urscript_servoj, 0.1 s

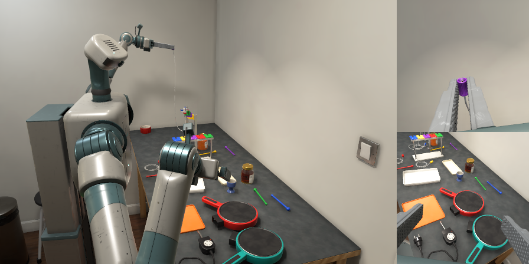R joints 17 54 31 144 -64 90 -2, 368 -262 420, 34 77 -54, 91 -42 -2, 128. L joints 103 114 -48 94 -77 66 -10, 332 792 704, 97 15 -17, 15 -99 -1, 15. Torso joints 776. Base. Camera 241 -1071 836, 12 93 -33, 99 -13 0
servoj([0.2935, 0.9395, 0.5489, 2.5091, -1.1188, 1.5702, -0.0347]) # right
rq_move(0) # right
servoj([1.8007, 1.9981, -0.8341, 1.6387, -1.3369, 1.1443, -0.1827]) # left
rq_move(226) # left
set_torso([0.776])
set_base([0.000, 0.000, 0.0000])

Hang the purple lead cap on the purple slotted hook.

servoj([0.2955, 0.9404, 0.5476, 2.5091, -1.1192, 1.5702, -0.0334]) # right
servoj([1.9390, 2.1231, -1.0846, 1.6980, -1.2759, 1.0474, -0.3058]) # left
rq_move(240) # left
set_base([0.000, 0.000, -0.0001])
